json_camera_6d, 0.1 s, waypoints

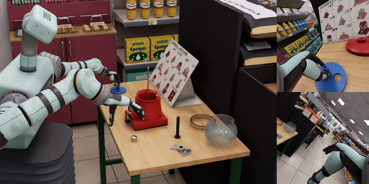R -39 89 1296, 20 84 51, 97 -23 -1, 81, tips 13 -10 103, 18 89 104, 3 90 105. L -126 -41 2467, 39 89 24, -53 43 -73, 5, tips 13 -26 105, 13 -52 106, 5 -36 63. Base. Camera 1037, 0 -91 -42
{"right": {"position": [-0.039, 0.089, 1.296], "rotation": [-0.108, -0.497, 0.861, 0.973, -0.229, -0.010], "gripper": 0.081, "thumb": [0.013, -0.010, 0.103], "index": [0.018, 0.089, 0.104], "middle": [0.003, 0.090, 0.105]}, "left": {"position": [-0.126, -0.041, 2.467], "rotation": [0.753, -0.151, -0.640, -0.532, 0.431, -0.729], "gripper": 0.005, "thumb": [0.013, -0.026, 0.105], "index": [0.013, -0.052, 0.106], "middle": [0.005, -0.036, 0.063]}, "base": [0.000, 0.000, 0.000]}

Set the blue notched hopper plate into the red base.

{"right": {"position": [-0.039, 0.090, 1.296], "rotation": [-0.113, -0.497, 0.860, 0.972, -0.235, -0.009], "gripper": 0.081, "thumb": [0.013, -0.010, 0.103], "index": [0.018, 0.089, 0.104], "middle": [0.003, 0.090, 0.105]}, "left": {"position": [-0.126, -0.041, 2.467], "rotation": [0.747, -0.145, -0.648, -0.544, 0.426, -0.723], "gripper": 0.000, "thumb": [0.013, -0.033, 0.102], "index": [0.014, -0.045, 0.103], "middle": [0.005, -0.036, 0.060]}, "base": [0.000, 0.000, -0.001]}
